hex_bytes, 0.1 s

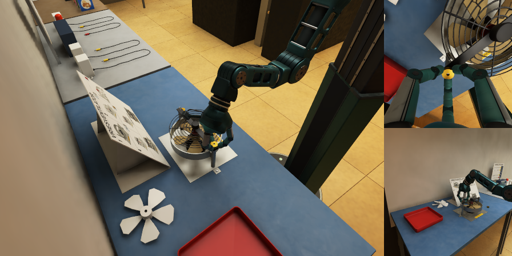R 52 583 481, 0 100 0, 64 0 77, 20, tips 0 -18 152, 16 9 152, -16 9 152. Base. Camera 717, -3 72 69, 100 4 0

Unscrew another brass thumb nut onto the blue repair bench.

8087F9804818801574F73800800800800800800800800800800800800
